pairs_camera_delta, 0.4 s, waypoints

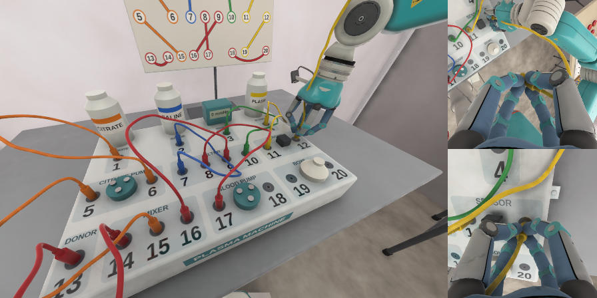R 192 -46 380, -17 77 61, 91 37 -21, 6, tips 0 -10 120, 10 0 121, 0 10 120, -9 0 120. L 88 -239 131, 61 60 51, 56 -79 25, 5, tips 0 14 122, 6 0 122, 0 -4 122, -14 0 122. Base. Head 0 41. Camera 1077, 0 -75 -66

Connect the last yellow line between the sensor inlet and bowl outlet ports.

R: position x=+0 y=+5 z=+4 rotation rx=-0.1 ry=+0.0 rz=+0.0 grip=-6 thumb thumb_x=+0 thumb_y=+30 thumb_z=-28 index index_x=-40 index_y=+0 index_z=-49 middle middle_x=+0 middle_y=-40 middle_z=-48 ring ring_x=+39 ring_y=+0 ring_z=-47 | L: position x=+0 y=+0 z=+0 grip=-5 thumb thumb_x=+1 thumb_y=-13 thumb_z=-7 index index_x=-19 index_y=+0 index_z=-13 middle middle_x=+0 middle_y=+18 middle_z=-13 ring ring_x=+16 ring_y=+5 ring_z=-9 | base forward=+0 left=+0 turn_left=+0.0
